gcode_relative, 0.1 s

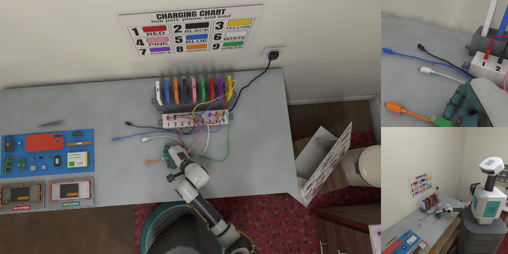R 420 -253 821, 24 46 -85, 91 -42 3, 6, tips 18 31 106, 18 61 108, 6 44 66, -10 42 59, -22 40 53. Base. Camera 283 -297 2091, 14 -10 -99, -63 -78 -1

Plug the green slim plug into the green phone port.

G91 G1 X-0.2 Y0.3 Z-2.1 A0.0 B0.0 C0.0 S5.8
M100 (middle) 0.0 0.0 1.8
